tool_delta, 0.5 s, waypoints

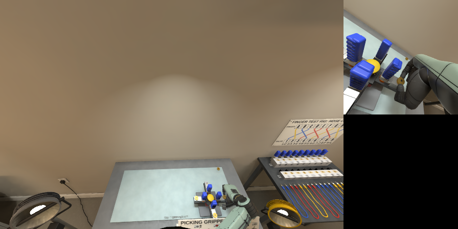R 365 961 341, 0 100 0, 9 0 100, 8, tips 21 37 129, 24 75 131, 8 54 89, -13 49 79. Base. Camera 1071, 0 60 80, 100 0 0

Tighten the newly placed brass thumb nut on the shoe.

R501500500500500500503t492498500i509502500m500500500r500500500 B500500500
